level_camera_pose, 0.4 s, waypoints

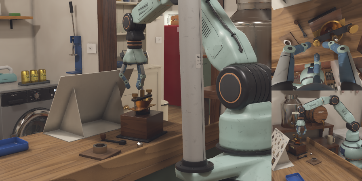R -4 231 1500, 0 100 0, 100 0 10, 37, tips 0 -27 147, 23 13 147, -23 14 147. Base. Camera 457, 0 17 99, 100 1 0
R499558625500600500600500510037t500500500i500500500m500500500 B500500500

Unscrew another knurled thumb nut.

R499566625500600500600500510037i499500500
